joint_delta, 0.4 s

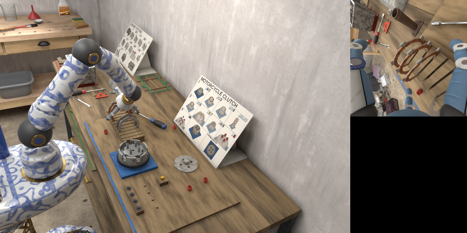R joints 2 33 13 113 65 42 51, 503 240 118, 8 71 -70, -7 -69 -72, 142, tips 0 -94 139, 82 47 139, -81 47 139. Torso joints 534. Base. Camera -36 -923 919, 51 66 -56, 82 -57 7

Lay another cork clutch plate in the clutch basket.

R493518509498518478484499i500500499m499500500 B500500500
